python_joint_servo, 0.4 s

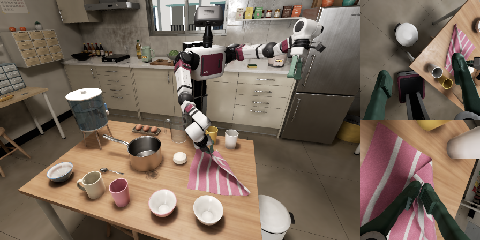R joints 44 27 44 57 -101 26, 504 -284 74, -12 55 -83, 51 75 43, 2. L joints 92 22 33 -147 109 -152, 617 95 442, 23 -24 -94, 22 -93 29, 100. Torso joints 768. Camera 1087 -750 687, -77 39 -50, 47 88 -3
right.servo_j([0.769, 0.471, 0.776, 0.996, -1.769, 0.449])
right.gripper.move(0.002)
left.servo_j([1.609, 0.377, 0.569, -2.562, 1.896, -2.654])
left.gripper.move(0.100)
torso.move(0.768)

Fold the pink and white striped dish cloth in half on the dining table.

right.servo_j([0.713, 0.527, 0.750, 1.089, -1.785, 0.357])
right.gripper.move(0.000)
left.servo_j([1.610, 0.378, 0.566, -2.562, 1.895, -2.656])
